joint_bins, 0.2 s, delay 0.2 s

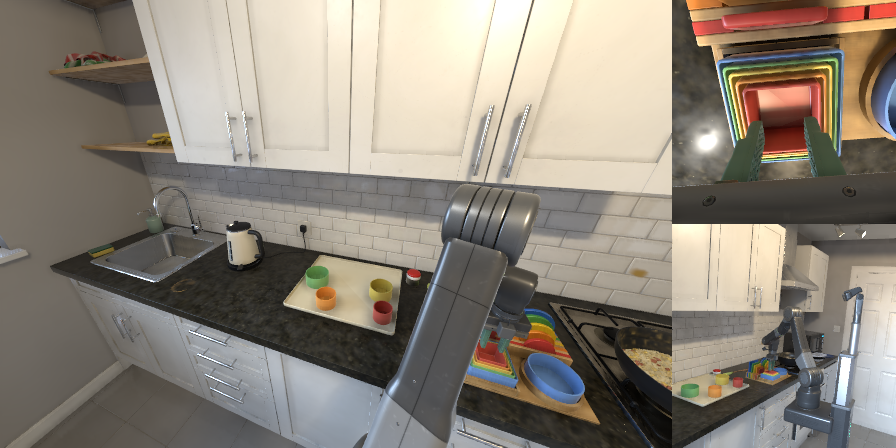R joints 27 39 84 0 57 -24, 483 -292 103, 1 0 -100, -6 -100 0, 34. Torso joints 524. Base. Camera -79 23 691, 88 25 -40, 27 -96 0

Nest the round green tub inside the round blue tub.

115 124 131 128 130 136 149 128 128 128 128
